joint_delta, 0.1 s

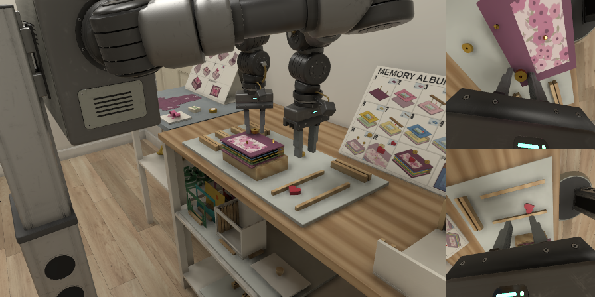R joints 98 33 -111 112 -72 0 78, 479 -235 132, 0 0 -100, -100 0 0, 36. L joints 95 -1 -111 86 -69 6 49, 508 12 107, 0 0 -100, -79 61 0, 33. Torso joints 786. Base. Camera -115 -812 512, 47 78 -41, 84 -54 -5

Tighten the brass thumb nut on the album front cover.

R501500500501500500501500 L498501506500494497799500 T501 B500500500
